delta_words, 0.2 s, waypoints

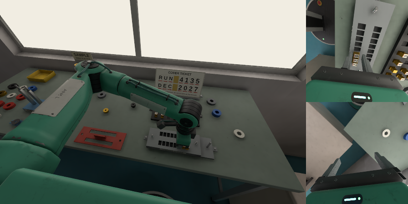R 601 338 197, 0 100 -1, -70 1 71, 110. L 118 515 245, 1 100 0, 19 0 98, 30. Base. Camera 569, 0 72 70, 100 0 0

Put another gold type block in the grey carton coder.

R right 0 L up 19 away 16 tipaway 0 B500500500
